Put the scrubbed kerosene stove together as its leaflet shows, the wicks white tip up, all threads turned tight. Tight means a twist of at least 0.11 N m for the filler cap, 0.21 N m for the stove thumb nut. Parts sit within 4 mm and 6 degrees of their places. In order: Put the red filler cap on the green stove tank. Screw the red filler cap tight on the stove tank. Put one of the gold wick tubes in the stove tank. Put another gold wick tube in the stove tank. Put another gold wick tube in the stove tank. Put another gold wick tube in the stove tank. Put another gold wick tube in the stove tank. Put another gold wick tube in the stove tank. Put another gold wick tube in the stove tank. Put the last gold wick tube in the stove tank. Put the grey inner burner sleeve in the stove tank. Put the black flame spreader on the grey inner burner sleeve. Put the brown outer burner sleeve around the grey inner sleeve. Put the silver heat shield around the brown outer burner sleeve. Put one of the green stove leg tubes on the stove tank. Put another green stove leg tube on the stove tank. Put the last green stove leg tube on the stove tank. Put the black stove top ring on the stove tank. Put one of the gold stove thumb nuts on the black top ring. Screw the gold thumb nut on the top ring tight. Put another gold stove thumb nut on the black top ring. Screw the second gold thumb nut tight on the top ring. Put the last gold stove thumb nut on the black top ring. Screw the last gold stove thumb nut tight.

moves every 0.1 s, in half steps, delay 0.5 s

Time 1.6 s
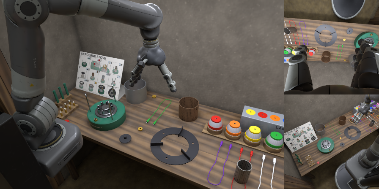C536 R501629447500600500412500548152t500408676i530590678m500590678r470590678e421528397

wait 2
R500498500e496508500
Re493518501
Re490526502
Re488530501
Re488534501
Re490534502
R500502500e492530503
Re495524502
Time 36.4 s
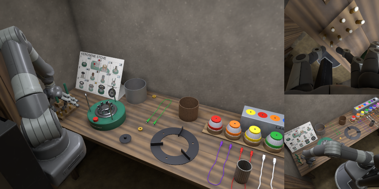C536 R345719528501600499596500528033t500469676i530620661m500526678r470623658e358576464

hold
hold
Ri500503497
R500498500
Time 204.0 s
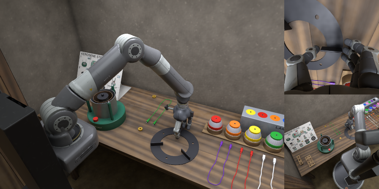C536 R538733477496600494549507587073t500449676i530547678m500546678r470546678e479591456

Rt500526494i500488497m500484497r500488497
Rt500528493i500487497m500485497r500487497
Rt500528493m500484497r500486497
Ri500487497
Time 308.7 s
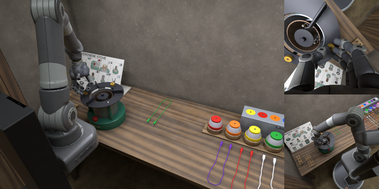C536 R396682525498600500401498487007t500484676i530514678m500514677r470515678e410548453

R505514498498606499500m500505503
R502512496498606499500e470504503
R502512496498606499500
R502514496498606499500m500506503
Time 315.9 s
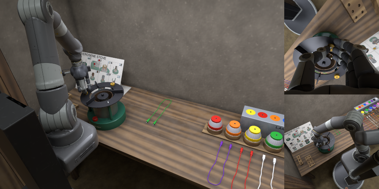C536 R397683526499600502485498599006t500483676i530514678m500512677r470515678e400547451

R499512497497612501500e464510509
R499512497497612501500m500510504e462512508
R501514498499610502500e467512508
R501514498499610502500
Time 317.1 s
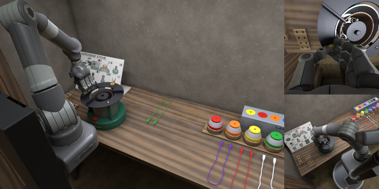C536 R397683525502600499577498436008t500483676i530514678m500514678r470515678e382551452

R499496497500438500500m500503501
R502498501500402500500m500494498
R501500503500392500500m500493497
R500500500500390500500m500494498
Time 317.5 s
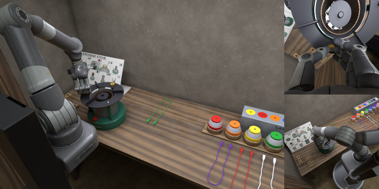C536 R397683525500600497511497401008t500483676i530514678m500515678r470515678e374553452

R500500500502390501500
R500500500500390500500
R500500500500390500500
R500500500500392500500
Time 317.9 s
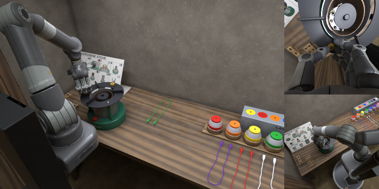C536 R397682525501600498546498411014t500483676i530514678m500520681r470515678e379551451

R500500500500394500500
R500500500499396502500
R501502498499396502500e518496500
R500502500500396500500
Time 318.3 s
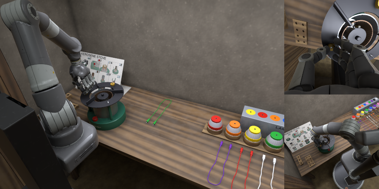C536 R397682525502600500597498475008t500483676i530514678m500515679r470515678e386549451

R500500500500396500500
R502500501500396500500
R503500499500398500500
R499502497500400500500
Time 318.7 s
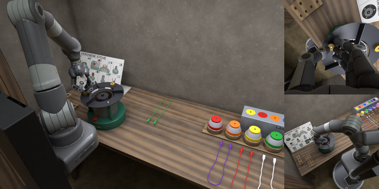C536 R397682525502600501585498553008t500483676i530514678m500515679r470515678e393548450

R498502499500400500500
R500502500500400500500
R502500501500400500500
R500500500500400500500
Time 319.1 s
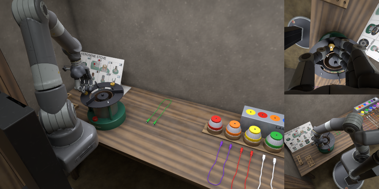C536 R397682526501600502521498598008t500483676i530514678m500515679r470515678e397547450

R500500500500400500500
R500502500498398499500
R500502500498396499500
R500500500500396500500e513502505
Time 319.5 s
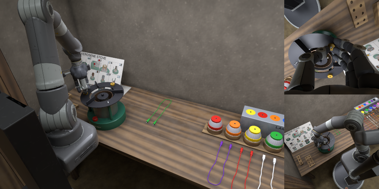C536 R397682525499600502448498585008t500483676i530514678m500515679r470515678e402547451

R501500498500394500500
R501500498500394500500
R500504500500408500500
R500512500500450500500
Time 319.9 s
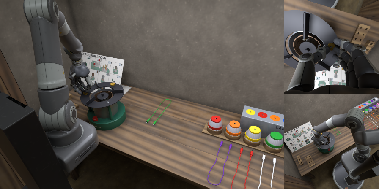C536 R397682525498600501403498524008t500483676i530514678m500515679r470515678e406547452

R500518500500484500500
R500514500
R502512501500502500500
Rm500502501
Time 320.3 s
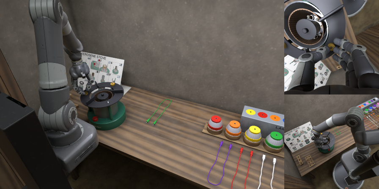C536 R397682525499600499415498447008t500483676i530514678m500515679r470515678e410547452

Rm500502502
R504512502500516500500m500503502
R504512502500556500500
R502512501501592498500
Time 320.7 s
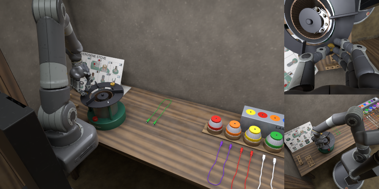C536 R396683525499600499430498429007t500483676i530514678m500513677r470515678e411548454

R502512501501606498500m500502503
R502512501500608500500m500503503
R502512501500606500500e472502502
R504512502498606499500m500504503
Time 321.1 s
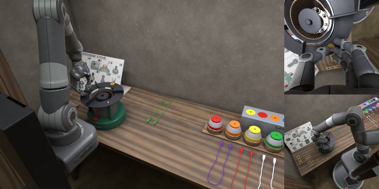C536 R396683525498600499427498432007t500483676i530514678m500513677r470515678e411548454

R502512501498606499500
R503512499499606497500
R504512497499608497500t500501500m500505504
R503512499500608500500m500506504
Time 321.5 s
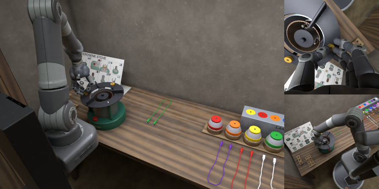C536 R396683525497600500400497498007t500483676i530514678m500513677r470515678e408547453

R504512497500606500500
R504514497498606499500m500507504
R502516496497606501500m500507504
R502520496497606501500t500499500m500508504e465510511
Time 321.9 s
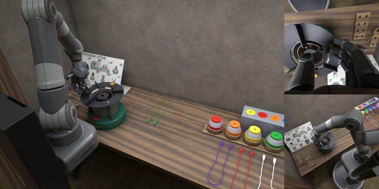C536 R396683526498600502428498569006t500483676i530514678m500513677r470515678e403547452

R502526496497608501500
R500530496496610500500m500509504
R498534495496612500500m500510505
R497540496497612501500m500511505
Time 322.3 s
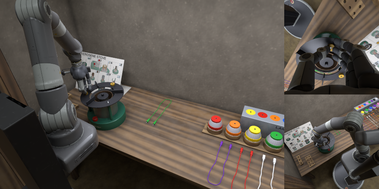C536 R397683526500600503498497600005t500484676i530514678m500512678r470515678e398547451

R497544496497612501500m500511506
R497548496497610501500t500501500i500499500m500504503r500499500
R496548498497612501500t500503499i500497499m500501502r500498499
R496548498497612501500t500505499i500496499m500499502r500496499
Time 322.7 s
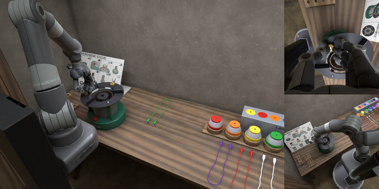C536 R397683526501600503571497571005t500483675i530514678m500512676r470515678e392548451

R498546499498582499500t500505499m500498502e454528524
R498546499498540499500t500505499i500498499m500497502r500497499
Rt500505499i500498499m500497502
Rt500505499
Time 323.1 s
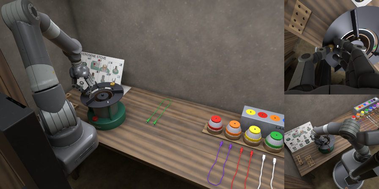C536 R397684525502600501600498496006t500484674i530514678m500513675r470515678e385550452

Rt500506499m500496502r500499499
R501532498t500504500i500501500m500497503r500501500
R501512498t500496502i500507501m500503504r500507501
R501498498t500488503i500514502m500510504r500514502
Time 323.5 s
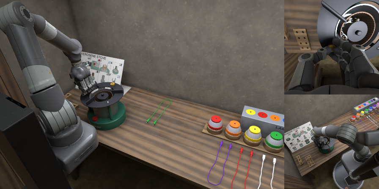C536 R397684525502600500582499443004t500487673i530511677m500514674r470511677e379552453

R499490497t500486502i500514501m500512503r500514501
R501488498t500487502m500514503r500509501
Rt500493500m500506501
Rt500497500m500502500
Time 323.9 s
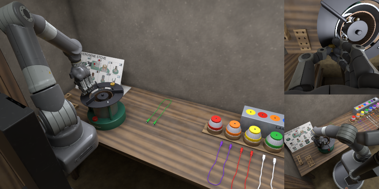C536 R397684525501600500582499443004t500487673i530510676m500514674r470510676e379552452

hold
Rm500499500
R500490500
R500472500
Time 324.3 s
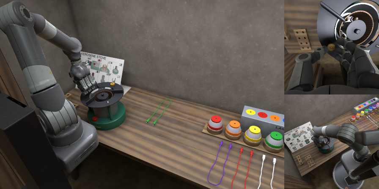C536 R397682525502600499581498442026t500475676i530524678m500524678r470524678e379551451

R500462500
R501464498
R500472500
R500482500
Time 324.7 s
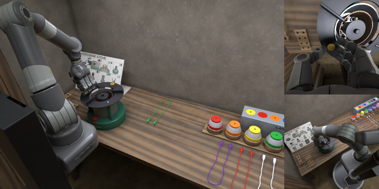C536 R397682525502600499581498441031t500472676i530525678m500526678r470525678e379551451

R500492500
hold
hold
hold
